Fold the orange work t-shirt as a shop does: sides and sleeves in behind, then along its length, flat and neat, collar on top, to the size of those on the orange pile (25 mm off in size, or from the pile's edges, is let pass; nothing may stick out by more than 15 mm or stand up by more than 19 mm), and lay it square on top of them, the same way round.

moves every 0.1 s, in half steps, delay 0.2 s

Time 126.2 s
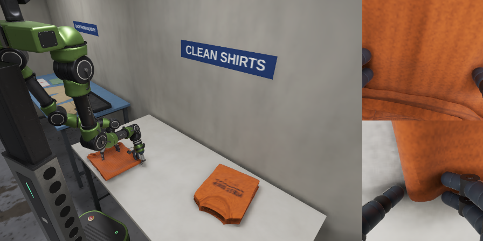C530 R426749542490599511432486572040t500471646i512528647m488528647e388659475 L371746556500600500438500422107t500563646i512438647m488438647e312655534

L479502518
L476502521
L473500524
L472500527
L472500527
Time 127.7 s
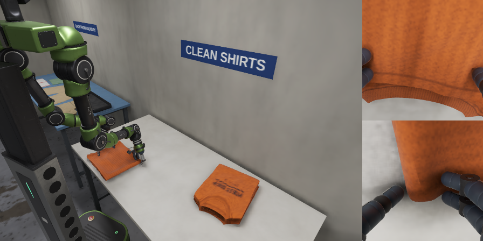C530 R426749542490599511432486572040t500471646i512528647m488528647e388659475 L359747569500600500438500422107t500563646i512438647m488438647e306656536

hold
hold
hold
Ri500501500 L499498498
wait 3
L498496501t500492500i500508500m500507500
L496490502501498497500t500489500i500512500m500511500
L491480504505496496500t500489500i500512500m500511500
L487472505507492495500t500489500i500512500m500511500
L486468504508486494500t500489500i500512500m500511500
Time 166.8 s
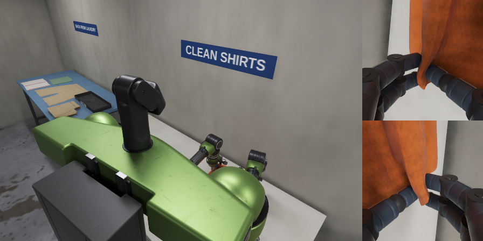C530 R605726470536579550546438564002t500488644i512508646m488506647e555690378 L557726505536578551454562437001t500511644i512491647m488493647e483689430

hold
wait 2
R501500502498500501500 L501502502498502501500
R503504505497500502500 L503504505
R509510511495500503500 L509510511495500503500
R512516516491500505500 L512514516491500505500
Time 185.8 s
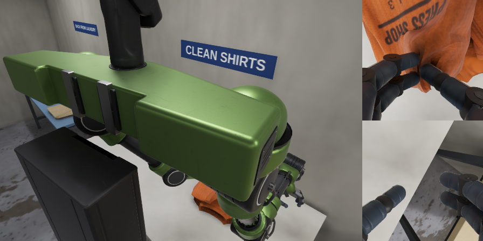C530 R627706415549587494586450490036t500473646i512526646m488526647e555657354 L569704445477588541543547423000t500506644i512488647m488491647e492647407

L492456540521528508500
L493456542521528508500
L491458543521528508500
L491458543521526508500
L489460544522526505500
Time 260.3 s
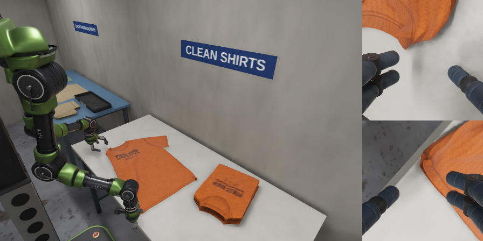C530 R444740425496589545492455589050t500466645i512533647m488533646e364651417 L351740575535588533437548440051t500535646i512467647m488468647e308653493

R566426553487540501500 L528426534493508510500
R564438560490540501500 L530438532493508507500
R563450565493538501500 L533450530493506507500
R560460570493538501500 L533460527493506507500
R557466576494536503500 L535466523494506508500
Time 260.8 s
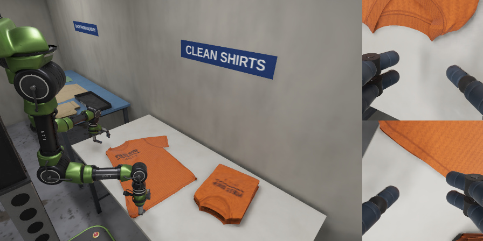C530 R457727435507593536516463591050t500466645i512533647m488533646e373653414 L357727581531591526430541441050t500535646i512467647m488468647e313653501

R555470583494536503500 L537470520495506507500
R553472590497534503500 L540472520495506507500
R552476597497534503500 L543474517494506505500
R551478602497534503500 L546478514496506504500
R548482605497532503500 L546482512496506504500
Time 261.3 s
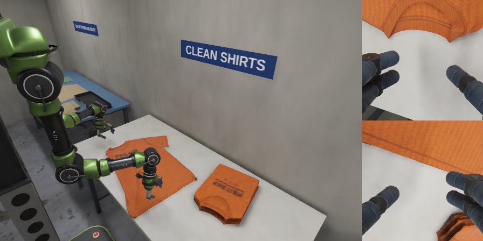C530 R469721452514594530539467586050t500466645i512533647m488533646e388654417 L364721585527594521426535442050t500535646i512467647m488468647e318652510

R546486602499530501500 L545486510497506503500
R536490592500526500500 L538490509
R530492576500520500500 L534494507499504501500
R519494556501514501500 L524496502
R513496537501510501500 L515496502
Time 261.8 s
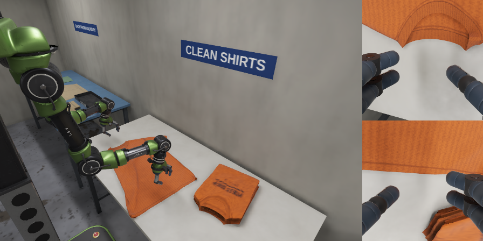C530 R478719472519595525556469576050t500466645i512533647m488533646e403651427 L373719588526595518423532444050t500535646i512467647m488468647e324651516

R508498520 L507498499
R503498509
hold
hold
B501500500
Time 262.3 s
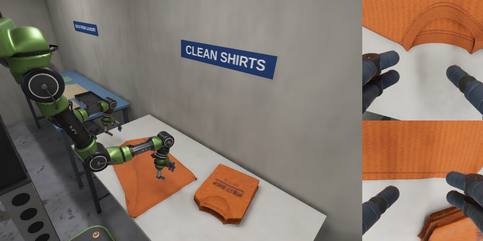C530 R480718477519595524560469574050t500466645i512533647m488533646e407650430 L376719588525595518423531445050t500535646i512467647m488468647e325650518

B507501498
B517502494
B529503490
B539503487
B545504485
B547504485
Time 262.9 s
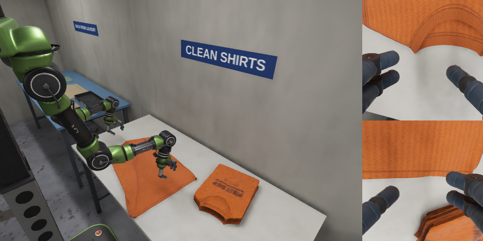C530 R485718480520595524561468572050t500466645i512533647m488533646e414650437 L383718593526595518422532446050t500535646i512467647m488468647e334650526

B545504485
B539504487
B530503490
B518502494
hold
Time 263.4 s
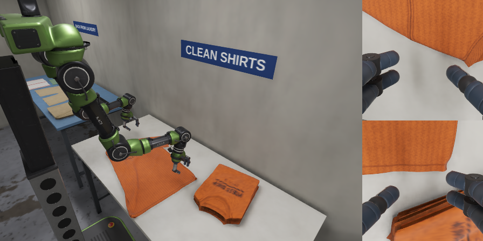C530 R504719490521595522565469569050t500466645i512533647m488533646e428650449 L408719609526595516419531450050t500535646i512467647m488468647e353650542

hold
hold
hold
hold
hold
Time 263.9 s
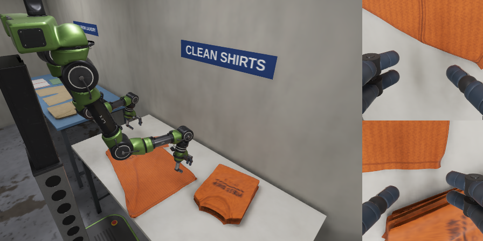C530 R505718490522595523566469569050t500466645i512533647m488533646e429650449 L410718609527595516419532451050t500535646i512467647m488468647e354650543

hold
hold
hold
hold
hold
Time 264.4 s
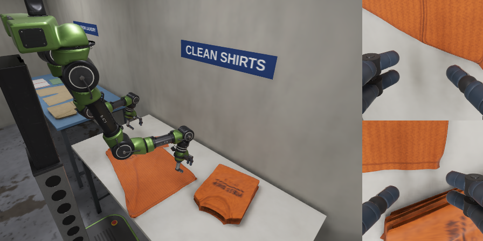C530 R506718491521595522566469569050t500466645i512533647m488533646e429650450 L411719610527595516419531451050t500535646i512467647m488468647e355650543

hold
hold
R499502499 L499502499
R499510499e501512501 L499510499e501512501
R497528497e501530501 L497528497e501530501
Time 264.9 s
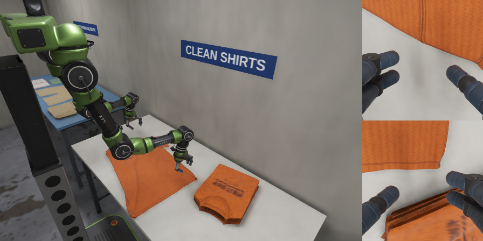C530 R506718491521595523566469569050t500466645i512533647m488533646e429650450 L411719610527595516419531451050t500535646i512467647m488468647e355650544

R497546497e503546503 L497546497e503546503
R499560499e503554503 L499560499e503554503
R500566500e503556503 L500566500e503556503
R500564500e503556503 L500564500e503556503
R499556499e501556501 L499556499e501556501
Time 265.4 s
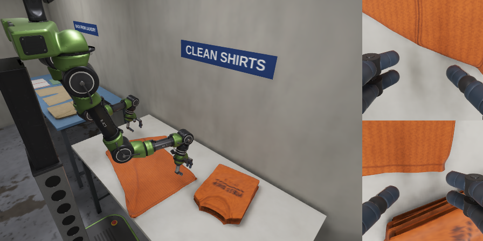C530 R506726490521595522566469569050t500466645i512533647m488533646e429658450 L411727609527595516419531451050t500535646i512467647m488468647e355658544

R499540499e500554500 L499540499e500554500
hold
hold
L499500499
hold
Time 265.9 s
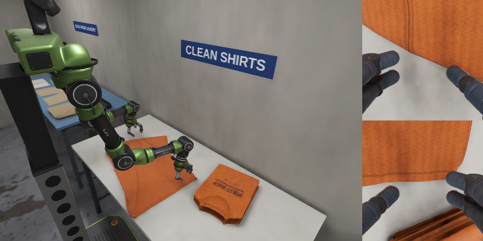C530 R506735490521595523566469569050t500466645i512533647m488533646e429668450 L411736610527595516419531451050t500535646i512467647m488468647e355667543

hold
R499500499499500501500 L499500499499500501500
R497502500497500503500 L499502499497500503500
R499506501493500507500 L500506497495500509500
R497510503489500509500 L500510497493502513500
R499516504486500512500 L503516497491502516500
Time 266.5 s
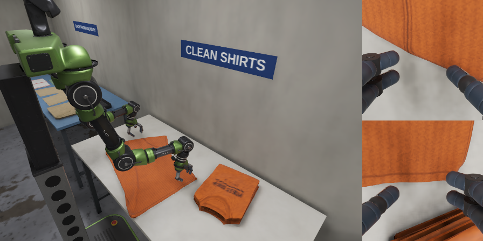C530 R505736490520596521566471569050t500466645i512533647m488533646e430667450 L411736609525596515418529451050t500535646i512467647m488468647e355667544

R499522504485500513500 L503520497489502517500
R500526503484500515500 L503526497488500519500
R499530501484500515500 L501530496488500519500
R499534501484500515500 L500532494489500517500
R499536501485500513500 L500534494489500517500
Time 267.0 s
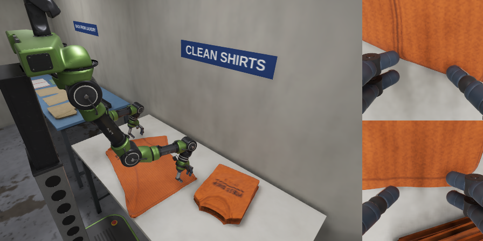C530 R506741491511599511568485571050t500466645i512533647m488533646e438664456 L411741609513599507415515450050t500535646i512467647m488468647e362664551

R500538500486500512500 L500536497491500516500
R500540500489500512500 L500538497491500516500
R499534499491500510500 L500534497493500513500
R499524499 L498524496
hold
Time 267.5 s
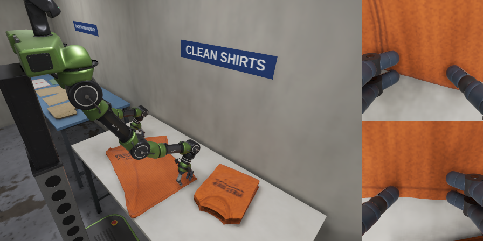C530 R505749491501600502569498572050t500466645i512533647m488533646e449658462 L411749608502600501414502449050t500535646i512467647m488468647e371658559

R497506497499500501500 L497506497
L497506497
hold
hold
Rt500500501m500500501
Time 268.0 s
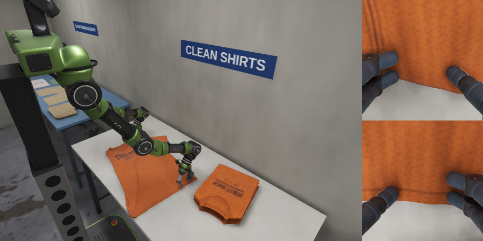C530 R506750491500600501569500572050t500466645i512533646m488533646e451656464 L411750608500600500414500449050t500534646i512467646m488467647e373656560

Rt500505500i500495500m500496500 Lt500495500i500505500m500505500
hold
Rt500505500m500495500 Lm500505500
Rt500505500i500495500m500496500 Lt500495500i500505500m500505500
Rm500496500 Lt500495500i500505500m500505500
Rt500505500i500496500m500496500 Lt500495500m500505500
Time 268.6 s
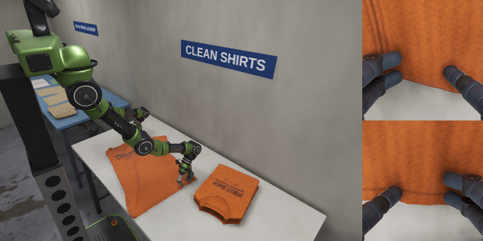C530 R506750491500600500569500572042t500470645i512529646m488529646e451656464 L411750608500600500414500449041t500530645i512471646m488472647e373656560

Ri500496500m500496500 Lt500495500i500505500m500505500
Rt500504500i500496500m500496500 Lt500495500m500505500
Rt500504500i500496500 Lt500495500i500504500m500505500
R496506499t500504500i500496500m500496500 Lt500495500i500504500m500505500
Rt500504501i500496501m500497501 Lt500496500i500504500m500505500
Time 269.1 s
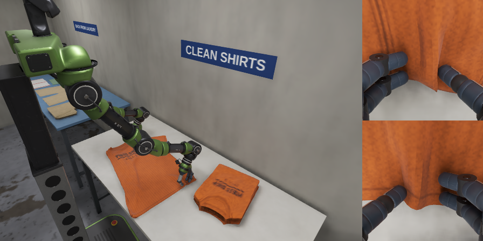C530 R506750491500600500569500572032t500475645i512524646m488524646e451656464 L411750608500600500414500449029t500524645i512477646m488479646e373656560

Rt500504501i500496501m500497501 Lt500496500i500504500m500505500
Rt500504500i500496500m500497500 Lt500496500i500504500m500504500
Rt500505500i500495500m500496500 Lm500504500
Rt500505500i500495500m500496500 Lt500496501i500503501m500504501
Rt500505500i500495500m500496500 Li500503501m500504501
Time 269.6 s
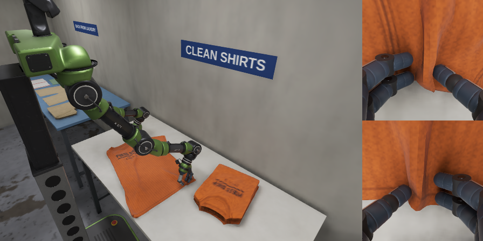C530 R506750491500600500569500572022t500480645i512519646m488519646e451656464 L411750608500600500414500449017t500518645i512482646m488485646e373656560

Rt500505500i500495500m500496500 Lt500496500i500504500m500505500
Rt500505500i500495500m500496500 Lt500495500i500505500m500506500
Rt500505500i500495500m500496500 Lt500495500i500505500m500506500
Rt500504500i500495500m500496500 Lt500496500i500504500m500505500
Rt500504500i500495500m500496500 Lt500496500i500504500m500506499
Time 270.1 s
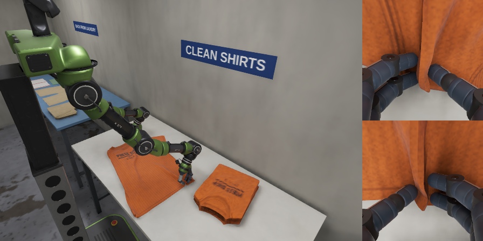C530 R506750492500600500569500572009t500488645i512513646m488514646e451656464 L411750608500600500414500449005t500512645i512488646m488491647e373657560

Rt500504500i500495500 Lt500495500i500504500m500506499
Rt500504500i500495500m500496500 Lt500501500i500504500m500506500
Rt500499500i500495500 Lt500501500i500505500m500501500
Ri500499500m500496500 Li500505500m500501499
Rm500495500 Li500506500
Rm500495500 Li500506500
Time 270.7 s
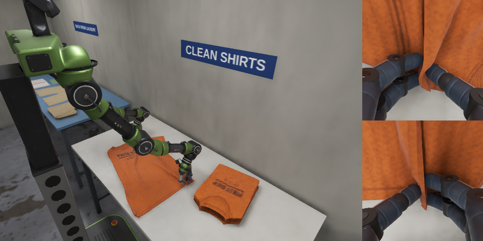C530 R506750492500600500569500572003t500489646i512508647m488510647e451656464 L411750608500600501414501449001t500512646i512493647m488495647e373656560

Rm500495500 Lt500495498i500504498m500504498
Rm500495500 Lt500485493i500511494m500513494
Rt500505498i500496498m500496498 Lt500476487i500518490m500520490
Rt500515493i500488495m500489495 Lt500474485i500520489m500522489
Rt500524487i500481491m500482490 Li500520489
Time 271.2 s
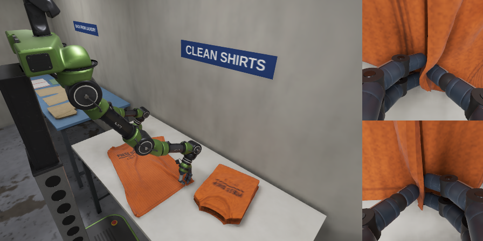C530 R506750492500600500569500572002t500488646i512508647m488506647e451656464 L411750608500600500414501449000t500511645i512496646m488495646e373657560

Rt500526485i500479489m500480489 Lm500520489
Ri500480490
R496506496
hold
hold
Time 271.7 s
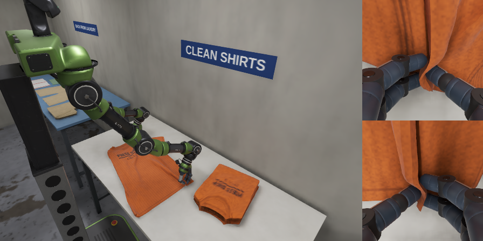C530 R506750492500600500569500572000t500490644i512505645m488505646e451656464 L411750608500600500414501449000t500511644i512496646m488496646e373657560

hold
L497506497
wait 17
R496502496e504492504 L497502497e506490505
R496490496e504478504 L497490497e506478505
R497470497e503462503 L497470497e506460505
R497448497e501450501 L497448497e501450501
R497432497e497444500 L497432497500500500500e499444499
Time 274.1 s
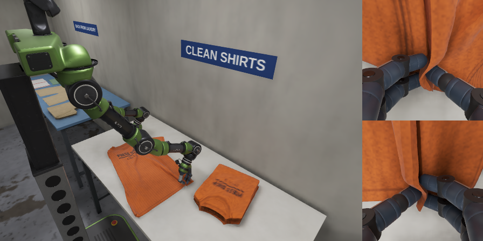C530 R505749491500600500569500572000t500491644i512505645m488505646e451654464 L411749608500600500414500449000t500511644i512496646m488496646e373654561

R496430496e497442500 L496430496e500442500
R497434497e501440501 L497434497e503440503
R499446499e510436507 L499446499e509436508
R500464500e515442511 L500464500e512442511
hold
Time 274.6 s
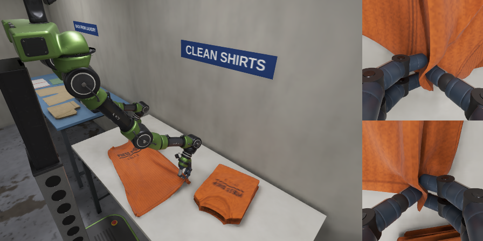C530 R505736491500600500569500572000t500491644i512505645m488505646e450643464 L411736608500600500414500449000t500511644i512496646m488496646e372643560

L499492499
hold
hold
hold
hold
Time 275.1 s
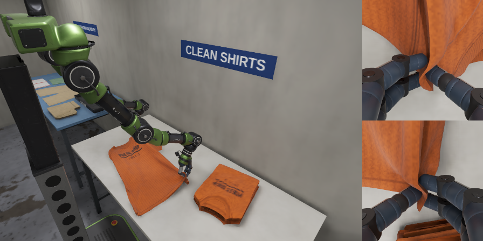C530 R505734491500600500569500572000t500491644i512505645m488505646e451639464 L411734608500600500414500449000t500511644i512496646m488496646e373639561

hold
hold
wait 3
R499496499501500499500
L499496499503500497500
R499492499504500496500 L499492499503500494500
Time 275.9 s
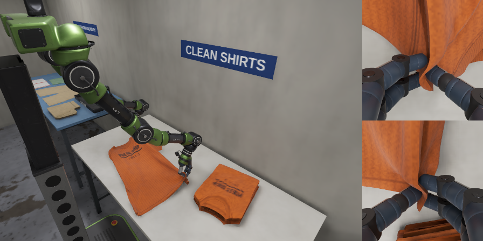C530 R505734491500600500569500572000t500491644i512505645m488505646e451639464 L411734608500600500414500449000t500511644i512496646m488496646e373639561

R500490500507500493500 L499490499505500491500
R501484501509500490500 L497486500507500487500
R501480501514498488500 L497482500509498484500
R502474504516498485500 L497474503512498481500
R503470506519498482500 L499470504515498478500
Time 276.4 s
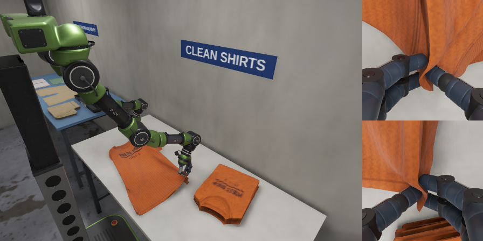C530 R506732492505600505569493572000t500491644i512505645m488505646e446642461 L411732608506600504414507449000t500511644i512496646m488496646e368643556

R507462510522500479500 L502462507516498474500
R512456511524500476500 L503456508517498472500
R513448515526500475500 L506448511520498469500
R516440518529498475500t500523487 L506440514521498468500
R519434520529498475500 L509434517520498467500
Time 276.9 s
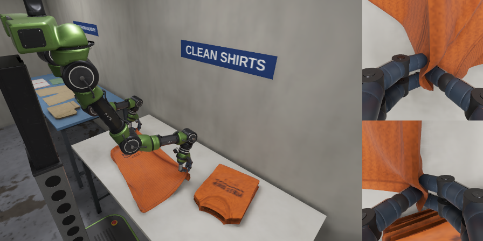C530 R508724494519596520566473570000t500491644i512505645m488505646e435648454 L413724610523596514418528450000t500510644i512496646m488496646e358649547

R522430523530498473500 L511430518520498467500
R525424526529498475500 L514424521521496468500
R527418530529498475500 L517418523521496468500
R533408535529498475500 L521410527521496468500
R536402538529498475500 L524402533520498469500
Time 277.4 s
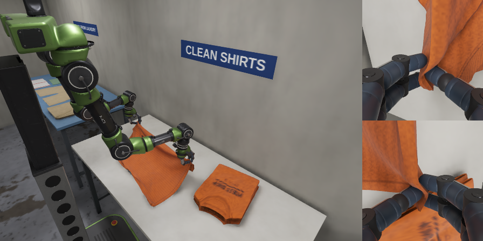C530 R514710500535585539558448563000t500491644i512505645m488505646e428651449 L416710615544585528428552454000t500510644i512496646m488496646e350652539

R540396542529498475500 L527396536520498469500
R541392544526498475500 L529392540520498469500
R543388548524496476500 L531388540519498471500
R545386549525496479500 L531388540519498474500
R545388549523496481500 L533388541517498475500
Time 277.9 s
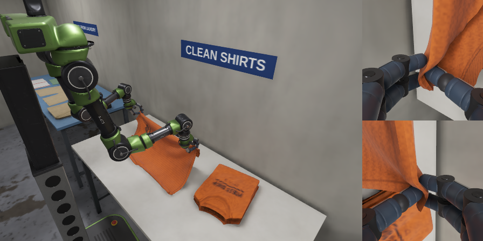C530 R522689509548570554546428552000t500491644i512505645m488505646e428651449 L422689622560570540442572461000t500510644i512496646m488496646e348652538

R543390545522498482500 L531390540516498477500
R543392545521498484500 L531392540515498478500
R540394542521498484500 L531392540515498478500
R540394545519498485500 L533394538515498481500
R539394544518498484500 L533394538515498481500
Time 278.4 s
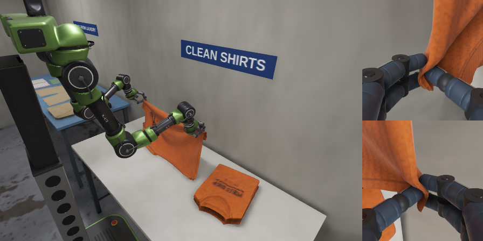C530 R531666519554555564535416541000t500492644i512505645m488505646e435648452 L429667631569555547455584469000t500510644i512496646m488496646e352651543

R539394544516498485500 L533394538513498482500
R540394542516498485500 L533394538512500481500
R540394542516498488500 L534394540511500483500
R540396542515498489500 L534396540511500485500
R539398541512498490500 L533398538511498485500
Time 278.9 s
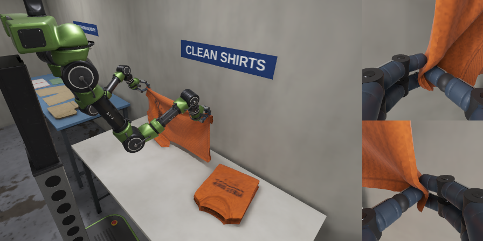C530 R540645528558541570526409532000t500492643i512505645m488505646e444644458 L436645639575541552466591476000t500510644i512496646m488496646e357647552

R536404538512498490500 L531404537509498487500
R531412534511498491500 L528412531508500488500
R527420530510498493500 L525422529507500493500
R522430526 L521432525505500494500
R521440522506500497500 L519440520505500494500
